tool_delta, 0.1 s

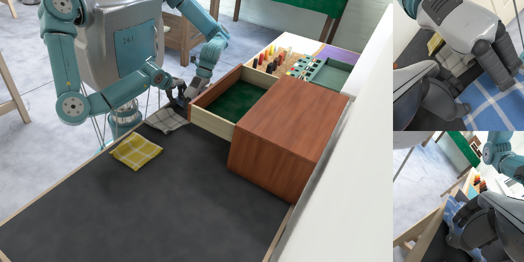R -37 667 932, 18 98 6, 57 -16 80, 26, tips 15 27 124, 21 68 125, 4 67 125. L 28 668 883, 11 99 7, 58 -12 80, 26, tips 15 -26 124, 21 -68 125, 4 -67 125. Base. Camera 687, 4 67 74, 100 -6 0

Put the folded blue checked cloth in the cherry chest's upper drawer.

R500500500500500500501t500500500i500500500m500499500 L500500501500500500499t500500500i500500499m500500500
